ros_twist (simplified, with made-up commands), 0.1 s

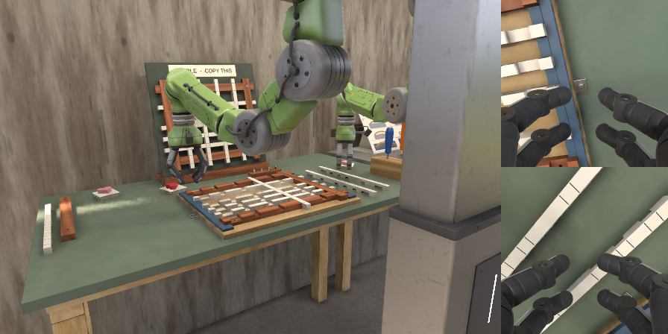R 468 -302 915, 1 1 -100, -70 72 0, 23, tips 18 -20 147, 18 19 147, -18 19 147, -18 -19 147. L 470 305 965, -1 0 -100, 21 98 0, 22, tips 18 19 146, 18 -19 146, -18 -20 146, -18 19 146. Base. Camera -398 591 1210, 85 -48 -24, -50 -87 -3

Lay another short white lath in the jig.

right_twist: {linear: {x: -0.007, y: -0.103, z: -0.009}, angular: {x: 0.02, y: 0.00, z: -1.51}}
right_gripper: {position: 0.023}
right_thumb: {thumb_x: 0.000, thumb_y: 0.000, thumb_z: 0.000}
right_index: {index_x: 0.000, index_y: 0.000, index_z: 0.000}
right_middle: {middle_x: 0.000, middle_y: 0.000, middle_z: 0.000}
right_ring: {ring_x: 0.000, ring_y: 0.000, ring_z: 0.000}
left_twist: {linear: {x: 0.000, y: 0.000, z: 0.000}, angular: {x: 0.00, y: 0.00, z: 0.00}}
left_gripper: {position: 0.022}
left_thumb: {thumb_x: 0.000, thumb_y: 0.000, thumb_z: 0.000}
left_index: {index_x: 0.000, index_y: 0.000, index_z: 0.000}
left_middle: {middle_x: 0.000, middle_y: 0.000, middle_z: 0.000}
left_ring: {ring_x: 0.000, ring_y: 0.000, ring_z: 0.000}
cmd_vel: {linear: {x: 0.000, y: 0.000}, angular: {z: 0.00}}
